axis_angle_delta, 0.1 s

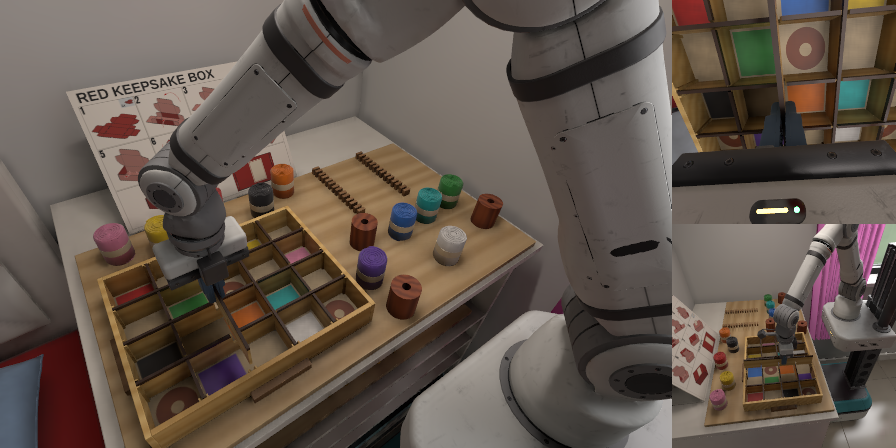R 454 336 117, 4 0 -100, 1 -100 0, 3. Base. Camera 75 399 593, 58 -44 -68, -57 -82 5

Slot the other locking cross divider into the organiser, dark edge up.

position: 0.0 0.0 -0.4; rotation: 0.99 -0.11 0.00 0.5; gripper: 0.0
base: 0.0 0.0 0.0
